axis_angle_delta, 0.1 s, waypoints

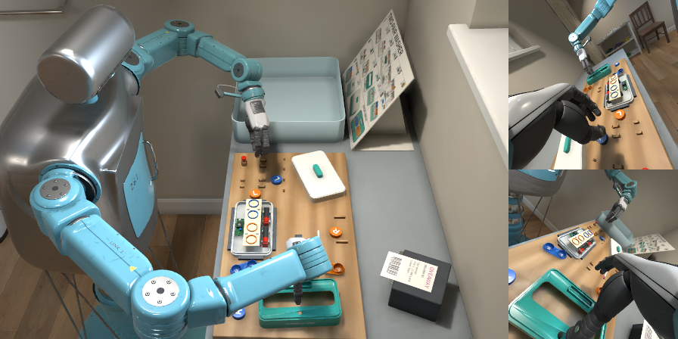R 524 -206 108, -1 0 -100, -6 100 0, 96, tips 15 -19 119, 21 112 120, 4 114 120. L 422 198 129, 0 -25 -97, -41 88 -22, 19, tips 15 -30 124, 24 -64 126, 7 -64 125. Base. Camera 513 -891 1067, -7 73 -68, 100 5 -5

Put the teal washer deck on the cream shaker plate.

right position: 1.5 -2.8 0.3; rotation: -0.52 -0.85 0.06 0.2; thumb: 0.0 -0.3 -0.1; index: 0.0 0.3 -0.1; middle: 0.0 0.2 0.0
left position: 0.0 -0.1 0.0; gripper: 1.9; thumb: 0.0 0.0 0.0; index: 0.1 0.0 0.0; middle: 0.0 0.0 0.0
base: 0.0 0.0 0.0
